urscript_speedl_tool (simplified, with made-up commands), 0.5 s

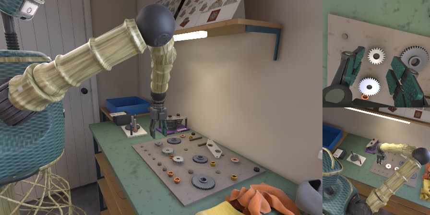R -16 415 1008, 0 100 1, 91 0 41, 56. Base. Camera 499, 0 26 97, 100 0 0

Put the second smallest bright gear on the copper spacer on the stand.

speedl(in_tool([0.000, 0.001, 0.061, 0.00, 0.00, 0.00]), a=5)
rq_move(127)
set_base([0.000, 0.000, 0.000])
